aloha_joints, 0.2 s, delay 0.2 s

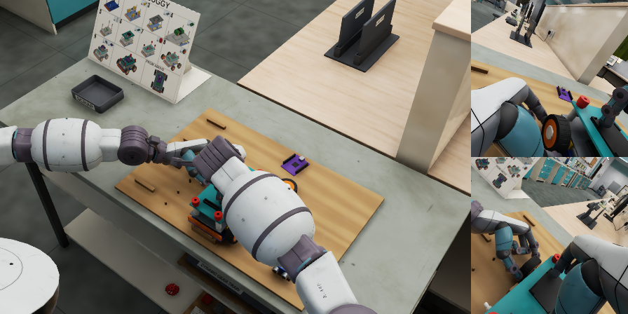R joints 139 36 -88 109 67 -72 57, 788 6 887, 2 1 -100, 94 34 3, 45, tips 21 14 153, 20 104 154, 9 54 91. L joints 119 56 -87 104 82 -20 72, 849 84 807, 1 -86 -51, -100 -2 2, 30, tips 21 -23 153, 22 -92 154, 9 -56 79. Torso joints 198. Base. Camera 111 -545 1905, 54 42 -72, 61 -79 0
[2.079, 0.972, -1.523, 1.810, 1.425, -0.348, 1.261, 0.25, 0.021, -0.023, 0.153, 0.022, -0.092, 0.154, 0.009, -0.056, 0.079, 2.421, 0.636, -1.529, 1.901, 1.175, -1.256, 0.996, 0.38, 0.021, 0.014, 0.153, 0.020, 0.104, 0.154, 0.009, 0.054, 0.091, 0.198, 0.000, 0.000, 0.000]

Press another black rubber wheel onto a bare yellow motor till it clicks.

[2.073, 0.952, -1.519, 1.808, 1.377, -0.353, 1.309, 0.13, 0.025, -0.055, 0.145, 0.026, -0.062, 0.146, 0.009, -0.056, 0.078, 2.410, 0.629, -1.540, 1.886, 1.192, -1.259, 0.981, 0.39, 0.021, 0.012, 0.153, 0.021, 0.104, 0.154, 0.009, 0.054, 0.091, 0.197, 0.000, 0.000, 0.000]
